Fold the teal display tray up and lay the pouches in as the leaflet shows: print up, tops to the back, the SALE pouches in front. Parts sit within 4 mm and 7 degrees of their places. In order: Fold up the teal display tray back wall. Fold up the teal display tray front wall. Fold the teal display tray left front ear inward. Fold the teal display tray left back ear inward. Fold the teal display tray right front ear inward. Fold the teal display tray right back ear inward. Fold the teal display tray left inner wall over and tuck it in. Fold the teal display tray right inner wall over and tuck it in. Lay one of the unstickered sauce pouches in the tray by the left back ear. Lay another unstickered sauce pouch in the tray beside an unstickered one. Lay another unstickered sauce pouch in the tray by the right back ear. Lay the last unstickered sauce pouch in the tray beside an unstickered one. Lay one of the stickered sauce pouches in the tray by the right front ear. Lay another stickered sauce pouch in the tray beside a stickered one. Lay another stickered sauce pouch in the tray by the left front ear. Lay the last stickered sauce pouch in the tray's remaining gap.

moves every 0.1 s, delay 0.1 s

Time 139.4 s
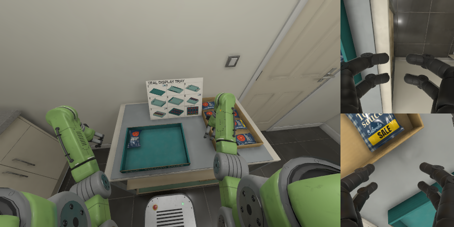C549 R564661346493599487460485410073t518456647i518545646m482545647r482455647e551612280 L390653323500600500400500491024t519520631i518480631m482480631r482519630e430618264

R569499498503483498500
R568499498502483498500
R568500498502483498500
R565501499503484498500
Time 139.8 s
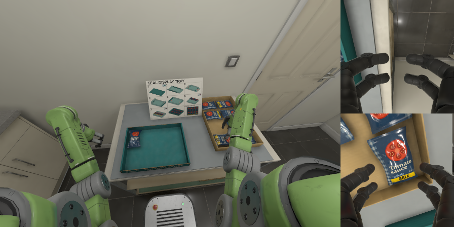C549 R593661346497599489483488402073t518456647i518545646m482545647r482455647e561609283 L390652323500600500400500491024t519520631i518480631m482480631r482519630e430618264

R561502499503485498500
R556503498502486499500
R549504498502488499500
R538503499502491499500
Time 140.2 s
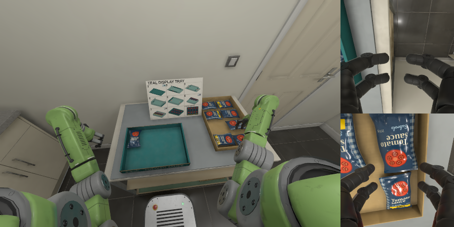C549 R618662346499600491504491400073t518456647i518545646m482545647r482455647e572606288 L390652323500600500400500491024t519520631i518480631m482480631r482519630e430618264

R526502499502494499500e513492504
R513500498
hold
hold
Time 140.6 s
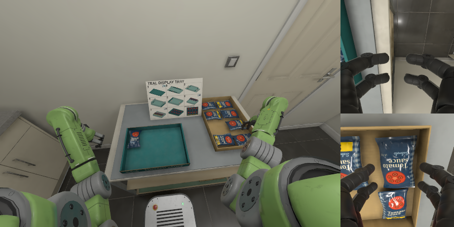C549 R627664346500600493511493401073t518456647i518545646m482545647r482455647e579604290 L390653323500600500400500491024t519520631i518480631m482480631r482519630e430618264

R500499499500499499500
hold
hold
R498502502506500501500
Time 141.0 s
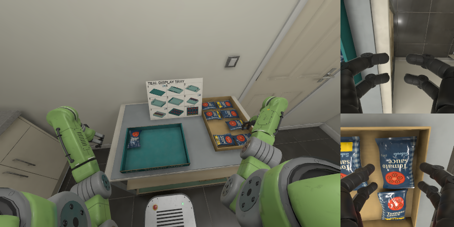C549 R627664346501600493512493401073t518456647i518545646m482545647r482455647e579604290 L390653323500600500400500491024t519520631i518480631m482480631r482519630e430618264

R496505504512499501500
R496511503515499501500
R496515503514499502500
R497519502509500501500
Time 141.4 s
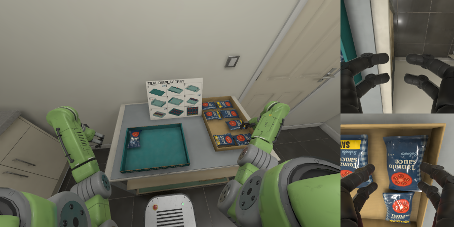C549 R626668348499600509513509401073t518456647i518545646m482545647r482455647e577610285 L390653323500600500400500491024t519520631i518480631m482480631r482519630e430618264

R499518501503500500500
R499514502
R499508505
R498504508m500499500
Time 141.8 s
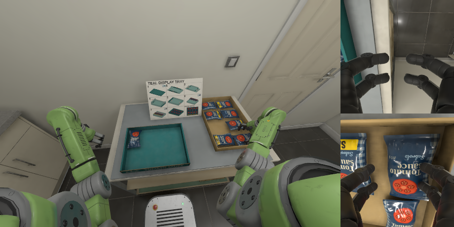C549 R626674350498599513513513402074t518456647i518545646m482546646r482455647e576615283 L390653323500600500400500491024t519520631i518480631m482480631r482519630e430618264

R498503512
R498502513i500497501m500496501
R498501512i500496501
R498497507i500495501m500495501
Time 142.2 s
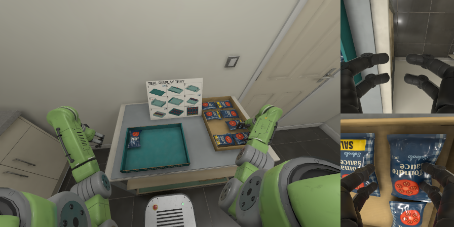C549 R625674355499599513513513402076t518456647i518548646m482548646r482455647e577614287 L390653324500600500400500491024t519520631i518480631m482480631r482519630e430618264

R499491502m500494500
R502482496498500500500i500495500
R505475490494500499500i500496500m500496500
R507477487491500499500i500500499m500501500
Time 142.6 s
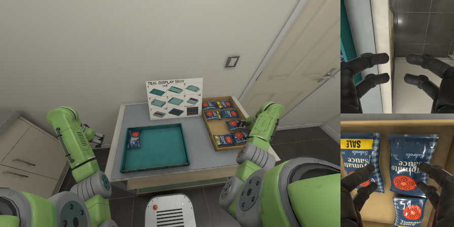C550 R625669354499599510513510401072t518456647i518543647m482542647r482455647e577612288 L390653323500600500400500491024t519520631i518480631m482480631r482519630e430618264

R506484487491500499500i500502500m500502500
R504491492494500499500
Rm500502500
R500499498
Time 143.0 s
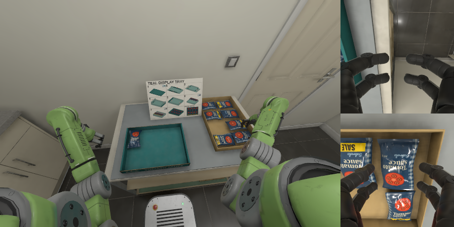C549 R628664350500600501513500401073t518455647i518544647m482543647r482455647e579606290 L390653323500600500400500491024t519520631i518480631m482480631r482519630e430618264

hold
R499500499t500497500i500503500m500503500r500497500
R498503499500501500500t500493500i500507500m500507500r500493500
R496507498500502500500
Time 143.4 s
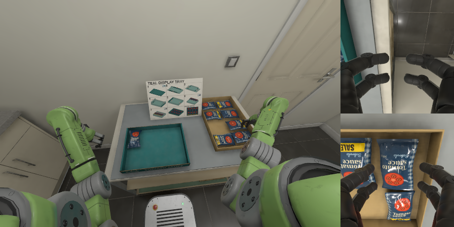C549 R628664350500600500513500401075t518454647i518545647m482545647r482454647e579606290 L390653323500600500400500491024t519520631i518480631m482480631r482519630e430618264

R495514498500502500500
R495520499
R497523499500501500500
R498523499
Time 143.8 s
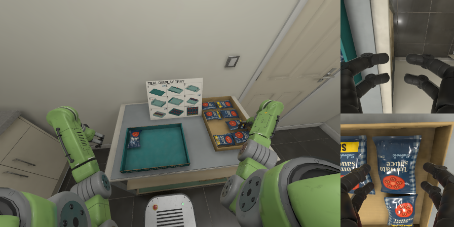C549 R626671350500600500511500401086t518449647i518551647m482551647r482449647e578609290 L390653323500600500400500491024t519520631i518480631m482480631r482519630e430618264

R499518499
R499512498
R500506499
hold
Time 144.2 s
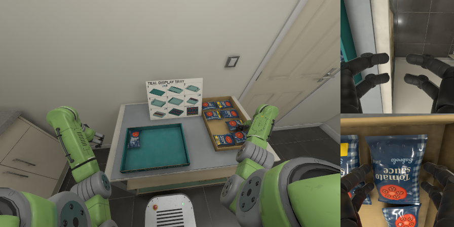C550 R626679350500600500510500401086t518449647i518551647m482551647r482449647e578613289 L390653323500600500400500491024t519520631i518480631m482480631r482519630e430618264

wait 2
Rt500508500i500495500m500495500r500505500
Rt500514500i500489500m500489500r500511500
Rt500513500i500489500m500488500r500512500
Rt500508500i500488500m500488500r500512500
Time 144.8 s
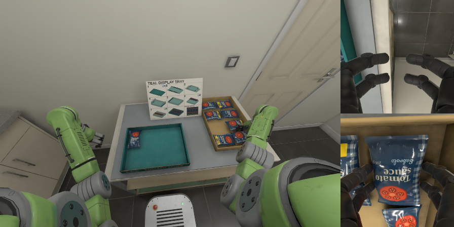C549 R626679350500600500510500401077t518454647i518547647m482548647r482452647e578613290 L390653323500600500400500491024t519520631i518480631m482480631r482519630e430618264

Rt501500500i500488500m500488500r500512500
Rt500496500i500497500m500497500r500504500
Rt500503500i500489499m500489499r500511499
R499499499t500511499i500482497m500481497r500520497
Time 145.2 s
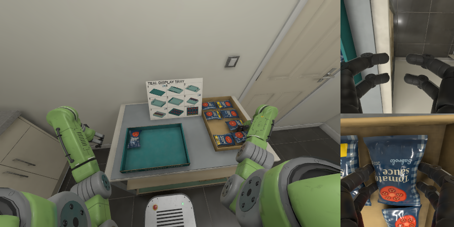C549 R626679350500600500510500401071t519455647i518542647m482543647r482457647e578613290 L390653323500600500400500491024t519520631i518480631m482480631r482519630e430618264

Rt500516498i500476496m500475496r500526496
Rt500515497i500477495m500477495r500525495
Rt500516497i500478495m500478495r500523495
Rt500516497i500480495m500479495r500520495
